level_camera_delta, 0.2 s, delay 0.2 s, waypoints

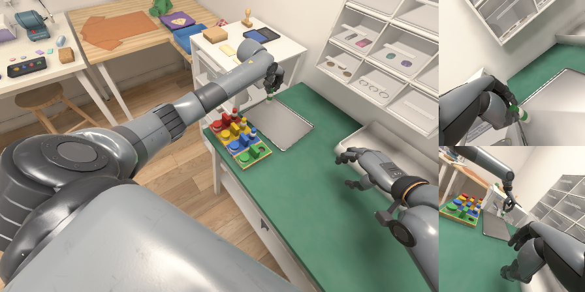R 355 475 233, -5 95 31, -13 -32 94, 44, tips 17 17 124, 26 77 125, 6 77 125, -15 77 121. L 212 505 619, 9 99 5, -82 11 -56, 10, tips 16 -34 123, 25 -62 125, 6 -59 124, -13 -42 57. Base. Camera 610, 0 83 56, 100 0 0

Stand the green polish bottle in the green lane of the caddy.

R500501500500501500500t500500500i500498500m500500500r500498500 L480500460500500500490t501493498i500505499m500502499r500499500 B500500501
